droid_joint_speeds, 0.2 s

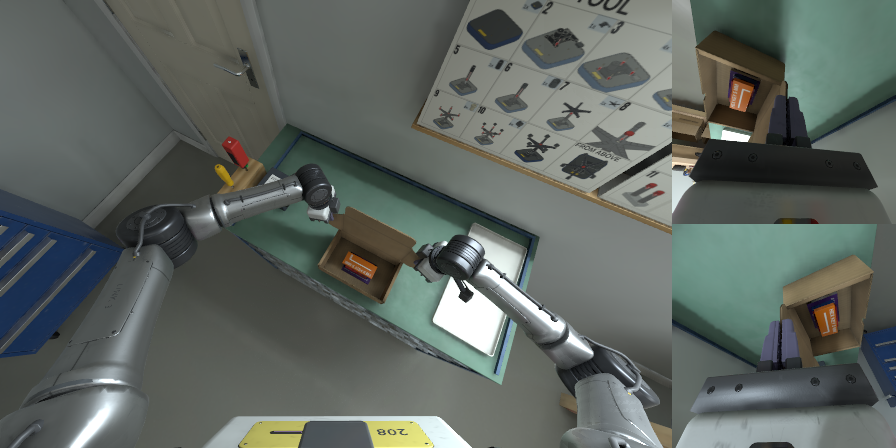R joints 9 47 -36 124 42 -88 2, 356 -243 174, 12 12 -99, -72 69 0, 2. L joints 61 20 -87 84 70 -73 -40, 507 26 174, -4 -17 -99, 97 -25 0, 2. Torso joints 529. Base. Head 0 69. Camera 216 0 852, 36 0 -93, 0 -100 0

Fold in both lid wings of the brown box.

[-0.20, -0.26, 0.13, 0.16, -0.41, -0.27, 1.05, 1.00, -0.07, 0.14, -0.02, 0.37, -0.30, 0.06, 1.35, 1.00, -0.006, 0.000, 0.000, 0.00, 0.00, 0.00]
